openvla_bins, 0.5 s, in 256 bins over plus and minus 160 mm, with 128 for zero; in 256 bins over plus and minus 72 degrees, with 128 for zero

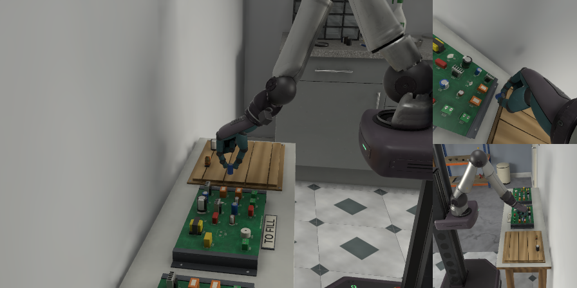R 36 52 1156, -3 91 41, -99 -9 13, 3, tips 16 33 124, 17 58 125, 6 45 63, -10 43 56, -22 42 51. Base. Camera 586, -1 -92 -39

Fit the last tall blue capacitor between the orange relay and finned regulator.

114 151 88 128 80 107 0 128 129 127 127 129 129 128 128 128 128 128 128 128 128 128 128 128 128
